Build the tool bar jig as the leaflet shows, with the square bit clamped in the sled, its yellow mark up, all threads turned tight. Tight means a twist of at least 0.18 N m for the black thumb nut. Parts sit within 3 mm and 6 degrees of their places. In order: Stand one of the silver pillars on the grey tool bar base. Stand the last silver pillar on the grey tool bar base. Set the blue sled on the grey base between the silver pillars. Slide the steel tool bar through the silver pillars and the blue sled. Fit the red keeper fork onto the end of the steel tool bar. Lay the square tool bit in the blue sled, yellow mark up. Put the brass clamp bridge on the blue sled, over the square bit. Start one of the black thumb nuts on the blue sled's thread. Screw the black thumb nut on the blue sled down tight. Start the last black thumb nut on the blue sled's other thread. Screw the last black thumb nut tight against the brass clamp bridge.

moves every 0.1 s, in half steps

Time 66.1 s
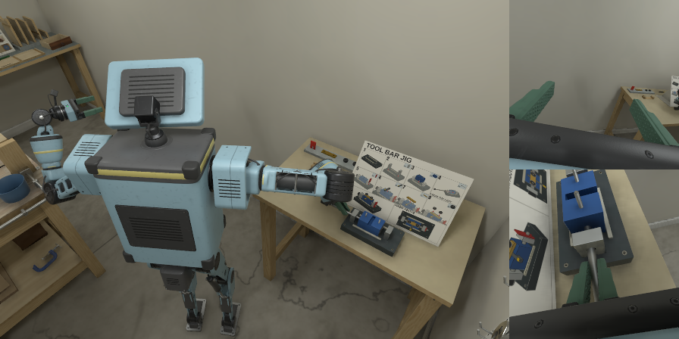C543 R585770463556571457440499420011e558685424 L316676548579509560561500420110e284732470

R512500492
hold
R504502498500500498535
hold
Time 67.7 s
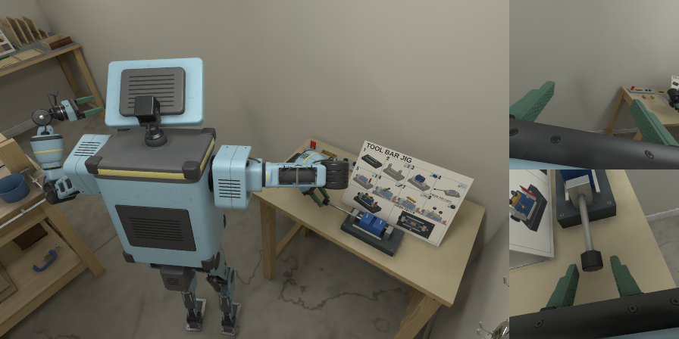C543 R562771480557571457440500420046e558691444 L316676548579509560561500420110e284732470

R474498524500500502500
R486502508
R496502502
hold
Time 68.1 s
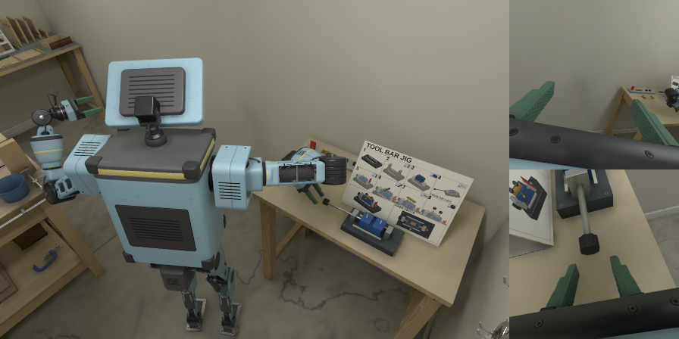C543 R558771483556571457440499420046e558691448 L316675548579509560561500420110e284732470

R500500500500500500461
hold
hold
hold
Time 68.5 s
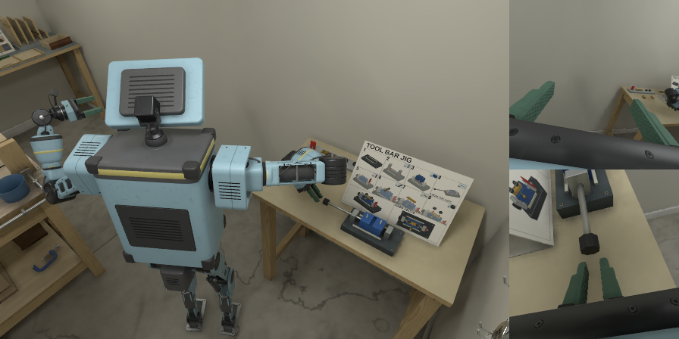C543 R558771483556571457440499420011e558691448 L316676548579509560561500420110e284732470

hold
hold
R502500500
R510500494
R518500486
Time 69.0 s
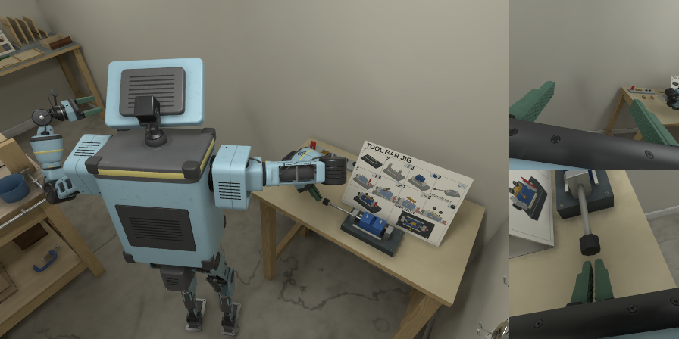C543 R559771482556571457440499420005e558691447 L316676548579509560561500420110e284732470

R524500480
R530500476
R536500472
R540500468
